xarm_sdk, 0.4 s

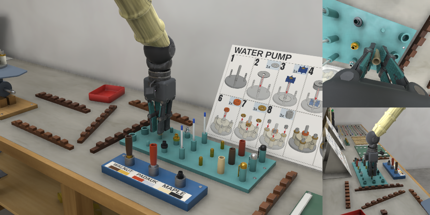R 859 -106 57, 0 0 -100, -17 98 0, 13. Base. Camera 185 -852 509, 63 69 -37, 74 -67 0
arm.set_servo_cartesian([859.3, -105.5, 57.3, -179.8, 0.2, -169.9])
arm.set_gripper_position(100)
base.move(0.0, 0.0, 0.0)

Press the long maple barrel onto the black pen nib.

arm.set_servo_cartesian([848.5, -124.0, 103.7, -179.8, 0.1, -169.9])
arm.set_gripper_position(0)
